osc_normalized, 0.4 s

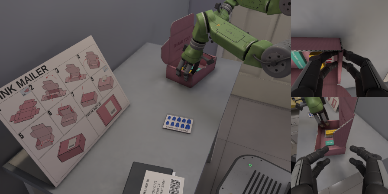R 545 -159 129, 14 77 -62, 99 -15 4, 53, tips 18 -35 147, 18 34 147, -18 35 146, -18 -34 146. L 497 112 48, 23 6 -97, 2 100 7, 3, tips 19 9 146, 18 -9 146, -18 -9 145, -18 10 145. Base. Camera 62 924 612, 50 -62 -60, -78 -63 0

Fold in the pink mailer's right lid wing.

[0.087, 0.149, 0.020, 0.123, 0.030, -0.173, 0.15, 0.000, 0.000, 0.000, 0.000, 0.000, 0.000, 0.000, 0.000, 0.000, 0.000, 0.000, 0.000, 0.000, 0.000, 0.000, 0.000, 0.000, 0.000, 1.00, 0.000, 0.000, 0.000, 0.000, -0.004, 0.007, 0.000, 0.000, 0.000, 0.000, 0.000, 0.000, 0.000, 0.000, 0.000]
